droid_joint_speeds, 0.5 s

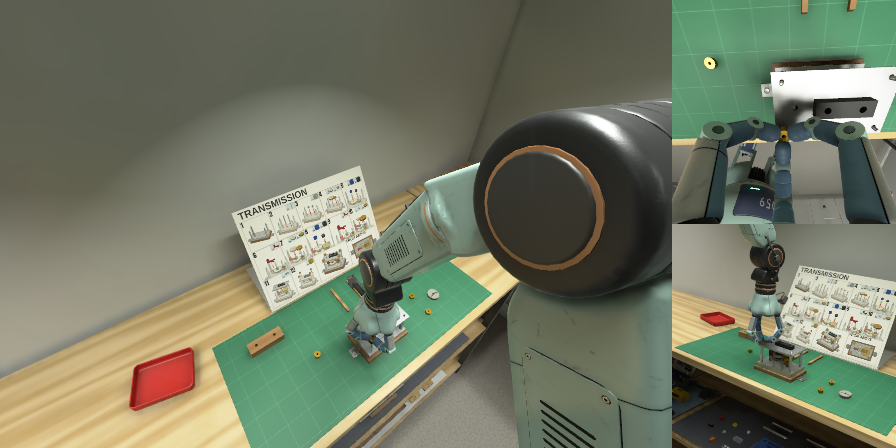R joints -12 20 124 -3 29 108, 371 81 89, 0 0 -100, -6 -100 0, 10, tips 0 -13 132, 11 6 132, -12 6 132. Torso joints 269. Base. Camera 56 201 724, 75 -8 -66, -11 -99 0

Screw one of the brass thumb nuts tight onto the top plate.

[0.00, 0.00, 0.00, 0.00, 0.00, 0.95, 0.88, 0.000, -0.012, 0.003, 0.016, 0.007, 0.006, -0.013, 0.007, 0.004, 0.000, 0.000, 0.000, 0.000]
